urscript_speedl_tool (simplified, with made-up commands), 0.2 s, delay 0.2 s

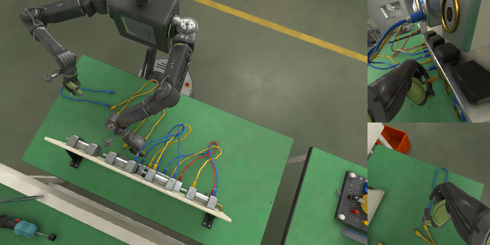R -522 1111 405, 33 76 -56, -77 56 31, 15, tips 17 26 107, 17 68 107, 7 43 74, -10 40 66, -22 39 59. L -233 1216 126, -1 90 -44, -93 16 34, 1, tips 18 -34 106, 18 -57 107, 7 -45 63, -10 -43 56, -22 -42 51. Base. Camera 2110, 0 97 24, 100 0 0

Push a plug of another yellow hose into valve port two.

right: speedl(in_tool([-0.002, 0.000, -0.002, 0.00, 0.00, 0.00]), a=5)
right: rq_move(216)
right: set_thumb([0.000, 0.000, 0.000])
right: set_index([0.000, 0.000, 0.000])
right: set_middle([0.000, 0.000, 0.000])
right: set_ring([0.000, 0.000, 0.000])
right: set_little([0.000, 0.000, 0.000])
left: speedl(in_tool([0.018, 0.001, 0.002, 0.00, 0.00, 0.00]), a=5)
left: rq_move(255)
left: set_thumb([0.000, 0.000, 0.000])
left: set_index([0.000, -0.005, 0.000])
left: set_middle([0.000, 0.000, 0.000])
left: set_ring([0.000, 0.000, 0.000])
left: set_little([0.000, 0.000, 0.000])
set_base([0.000, 0.000, 0.00])
